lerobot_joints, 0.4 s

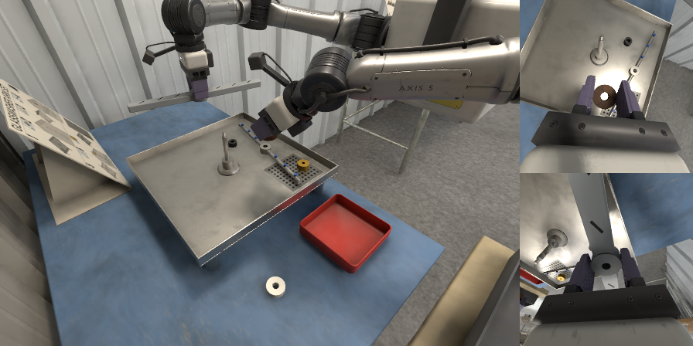R joints 107 48 -100 77 100 -95 -137, 603 -360 235, 0 0 -100, -25 -97 0, 43. L joints 107 14 -107 83 125 -37 157, 589 -99 232, 15 -69 -71, -98 -21 0, 35. Torso joints 240. Camera 895 267 506, -47 -60 -64, -77 63 -3
{"right_j1.pos": 106.9, "right_j2.pos": 47.5, "right_j3.pos": -99.8, "right_j4.pos": 77.0, "right_j5.pos": 100.4, "right_j6.pos": -95.2, "right_j7.pos": -136.6, "right_grip.pos": 46, "left_j1.pos": 107.4, "left_j2.pos": 14.4, "left_j3.pos": -107.1, "left_j4.pos": 82.7, "left_j5.pos": 124.7, "left_j6.pos": -37.0, "left_j7.pos": 157.4, "left_grip.pos": 38, "t1.pos": 239.6}

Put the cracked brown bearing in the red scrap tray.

{"right_j1.pos": 106.9, "right_j2.pos": 47.5, "right_j3.pos": -99.9, "right_j4.pos": 76.9, "right_j5.pos": 100.4, "right_j6.pos": -95.2, "right_j7.pos": -136.6, "right_grip.pos": 30, "left_j1.pos": 108.7, "left_j2.pos": 30.1, "left_j3.pos": -107.2, "left_j4.pos": 98.0, "left_j5.pos": 123.2, "left_j6.pos": -38.1, "left_j7.pos": 154.2, "left_grip.pos": 24, "t1.pos": 239.9}
